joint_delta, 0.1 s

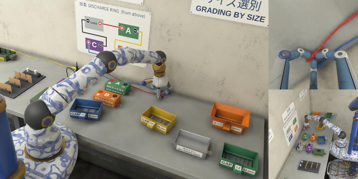R joints 22 62 -9 46 8 60 -36, 667 -314 852, 18 -10 -98, 98 13 17, 13, tips 0 -15 132, 12 8 132, -11 8 131. Torso joints 473. Base. Camera -572 -617 1690, 79 30 -54, 39 -92 6

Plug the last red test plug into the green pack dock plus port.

R500501500500500500500487t500502499i498497498m501498499 B500500500
